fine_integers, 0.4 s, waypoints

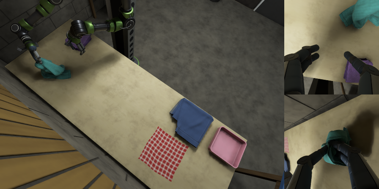R 672 -134 159, 34 54 -77, 5 -83 -56, 0, tips 0 -11 145, 12 3 146, -12 6 147. L 439 46 221, 17 0 -99, 16 -99 3, 60, tips 0 39 146, 12 -38 147, -12 -38 147. Base. Camera 725 783 1113, -33 -15 -93, -60 79 8
67158,-13422,15869,-25052,701,-4529,0,0,-1125,14544,1152,325,14635,-1152,621,14732,43871,4633,22149,31028,2611,2655,6037,0,3933,14553,1152,-3811,14650,-1152,-3816,14682,0,0,0

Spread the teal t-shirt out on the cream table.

67124,-13364,20103,-25005,791,-4360,0,0,1401,13182,1151,-1393,13679,-1152,-1372,13649,43899,4646,26386,31023,2636,2652,6055,0,3948,14536,1151,-3889,14630,-1152,-3787,14696,1,-16,0
